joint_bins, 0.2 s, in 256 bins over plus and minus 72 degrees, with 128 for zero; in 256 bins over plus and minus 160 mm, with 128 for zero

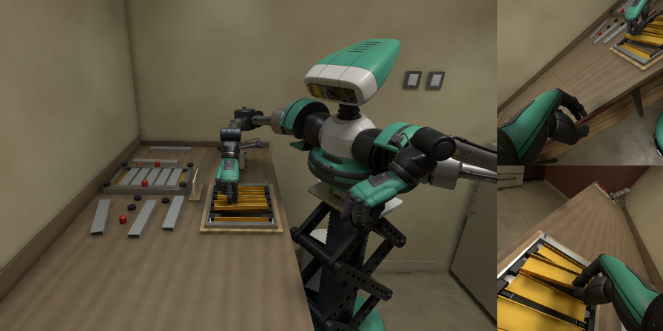R joints 66 76 -58 135 86 -58 0, 393 -147 60, -2 1 -100, 56 83 0, 0, tips 14 40 124, 23 50 125, 6 54 125, -10 43 56, -22 41 51. L joints 96 115 -60 140 113 -70 0, 327 310 194, -1 0 -100, -88 48 1, 16, tips 15 -31 125, 23 -61 126, 7 -62 126, -10 -40 66, -21 -39 59. Torso joints 212. Base. Camera 850 684 573, -49 -79 -38, -86 52 3

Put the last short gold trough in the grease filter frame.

126 127 126 129 121 128 139 0 128 128 128 128 128 128 128 128 128 128 128 128 128 128 128 128 128 128 128 128 128 128 42 128 128 128 128 128 128 128 128 128 128 128 128 128 128 128 128 128 128 128
